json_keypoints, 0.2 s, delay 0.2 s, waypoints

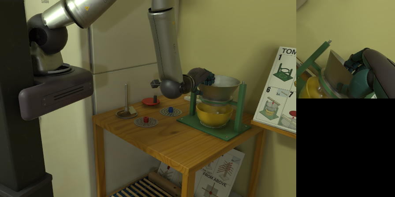R 494 -322 173, 72 -17 -68, 69 2 72, 26, tips 15 26 125, 21 67 125, 4 67 125, -12 68 121, -27 70 109. Base. Camera -482 -649 483, 82 47 -33, 50 -86 1
{"arm": {"points": [408.1, -300.8, 253.7, 478.4, -322.1, 156.1, 509.8, -321.0, 189.1], "thumb": [15.4, 26.5, 124.6], "index": [20.9, 67.4, 125.1], "middle": [4.4, 66.9, 125.4], "ring": [-12.5, 67.5, 121.1], "little": [-27.2, 69.6, 109.2]}, "base": [0.0, 0.0, 0.000]}

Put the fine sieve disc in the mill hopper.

{"arm": {"points": [385.9, -300.7, 289.4, 456.4, -322.2, 191.9, 488.1, -321.0, 225.5], "thumb": [15.3, 26.3, 124.6], "index": [21.1, 67.9, 125.5], "middle": [4.3, 67.1, 125.4], "ring": [-12.5, 67.6, 121.1], "little": [-27.1, 70.0, 109.4]}, "base": [-0.1, -0.1, 0.000]}
